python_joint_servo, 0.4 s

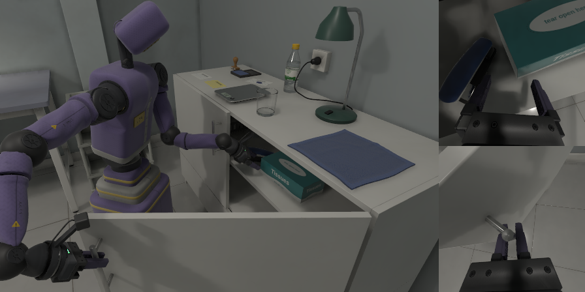R joints 36 94 -72 53 -7 82 -129, 255 -456 157, 38 65 -66, 86 -51 0, 12. L joints 24 -10 4 88 -37 -53 22, 486 201 54, 66 40 -63, 39 -91 -17, 68. Torso joints 161. Camera 629 -755 679, -26 83 -50, 95 30 0
right.servo_j([0.632, 1.646, -1.265, 0.920, -0.126, 1.436, -2.256])
right.gripper.move(0.012)
left.servo_j([0.411, -0.173, 0.070, 1.530, -0.643, -0.933, 0.390])
left.gripper.move(0.068)
torso.move(0.161)

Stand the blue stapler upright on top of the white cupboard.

right.servo_j([0.634, 1.639, -1.259, 0.920, -0.128, 1.436, -2.249])
right.gripper.move(0.000)
left.servo_j([0.459, -0.186, 0.052, 1.547, -0.760, -1.189, 0.490])
